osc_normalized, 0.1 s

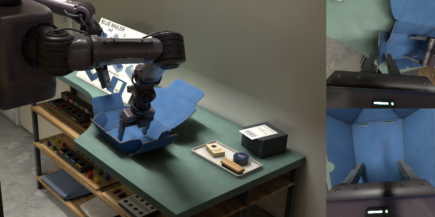R 475 -24 29, 5 37 -93, 99 -13 0, 89. L 502 176 150, 9 -32 -94, -13 -94 31, 30. Base. Camera -607 -1423 901, 60 69 -40, 76 -65 3

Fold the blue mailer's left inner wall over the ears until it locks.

[-0.009, -0.046, 0.093, -0.062, 0.005, -0.004, -0.73, 0.011, 0.053, -0.022, 0.020, -0.125, 0.034, 0.09, 0.002, 0.001, 0.000]
